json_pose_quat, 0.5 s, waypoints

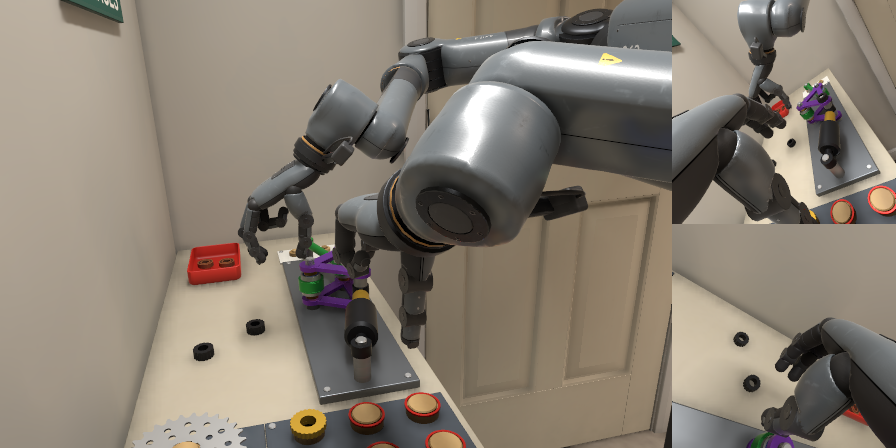R 617 -114 131, -1 0 -100, 99 -11 -1, 42, tips 17 17 124, 26 76 125, 6 76 125, -13 41 66. L 518 149 182, 8 -32 -94, -25 91 -33, 96, tips 17 13 122, 29 -106 123, 6 -108 124, -13 -40 67. Base. Camera 602 582 395, -10 -95 -31, -99 12 -5
{"right": {"position": [0.617, -0.114, 0.131], "rotation": [0.002, -0.744, -0.668, 0.006], "gripper": 0.042, "thumb": [0.017, 0.017, 0.124], "index": [0.026, 0.076, 0.125], "middle": [0.006, 0.076, 0.125], "ring": [-0.013, 0.041, 0.066]}, "left": {"position": [0.518, 0.149, 0.182], "rotation": [0.019, -0.131, 0.977, -0.168], "gripper": 0.096, "thumb": [0.017, 0.013, 0.122], "index": [0.029, -0.106, 0.123], "middle": [0.006, -0.108, 0.124], "ring": [-0.013, -0.040, 0.067]}, "base": [0.000, 0.000, 0.000]}

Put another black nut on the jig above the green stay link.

{"right": {"position": [0.681, -0.116, 0.058], "rotation": [0.001, -0.674, -0.739, -0.003], "index": [0.027, 0.076, 0.125], "ring": [-0.013, 0.041, 0.067]}, "left": {"position": [0.517, 0.148, 0.183], "index": [0.029, -0.106, 0.124], "middle": [0.006, -0.107, 0.124], "ring": [-0.013, -0.040, 0.066]}}
